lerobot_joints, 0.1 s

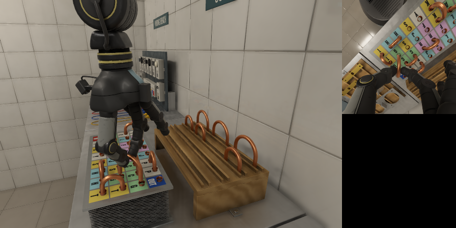R joints 32 63 3 112 -8 4 -68, 542 -255 172, 3 3 -100, 71 71 4, 7, tips 0 -17 176, 30 115 164, 0 13 178, -30 115 165. Torso joints 930. Camera 512 -628 382, 31 89 -32, 94 -33 -2
{"j1.pos": 31.6, "j2.pos": 63.4, "j3.pos": 2.9, "j4.pos": 112.5, "j5.pos": -7.6, "j6.pos": 3.6, "j7.pos": -67.7, "grip.pos": 5, "thumb_x.pos": 0.0, "thumb_y.pos": -16.9, "thumb_z.pos": 175.6, "index_x.pos": 30.3, "index_y.pos": 114.8, "index_z.pos": 164.4, "middle_x.pos": 0.0, "middle_y.pos": 13.3, "middle_z.pos": 178.3, "ring_x.pos": -30.3, "ring_y.pos": 115.0, "ring_z.pos": 164.8, "t1.pos": 930.2}

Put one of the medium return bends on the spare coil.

{"j1.pos": 32.1, "j2.pos": 64.1, "j3.pos": 3.4, "j4.pos": 112.3, "j5.pos": -7.8, "j6.pos": 2.7, "j7.pos": -67.9, "grip.pos": 2, "thumb_x.pos": 0.0, "thumb_y.pos": -15.7, "thumb_z.pos": 175.4, "index_x.pos": 30.3, "index_y.pos": 114.9, "index_z.pos": 164.3, "middle_x.pos": 0.0, "middle_y.pos": 11.0, "middle_z.pos": 177.3, "ring_x.pos": -30.3, "ring_y.pos": 115.0, "ring_z.pos": 164.8, "t1.pos": 930.3}
